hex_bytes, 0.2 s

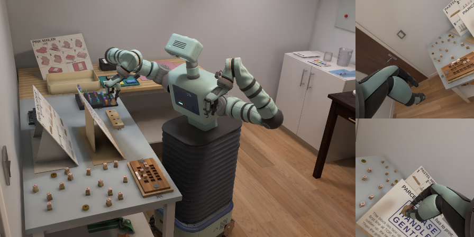R -263 669 1535, 0 100 0, -93 0 -38, 3, tips 13 29 105, 13 51 106, 5 37 56. L 161 609 1291, -1 100 0, 73 1 68, 10, tips 13 -23 105, 13 -56 106, 6 -36 62. Base. Camera 970, 2 44 90, 100 -5 0

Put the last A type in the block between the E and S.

7FD7FA7FD800800800FFF8008008008008008008008008008018077FD800800800DE7800800800800800800800800800853B0C7FA
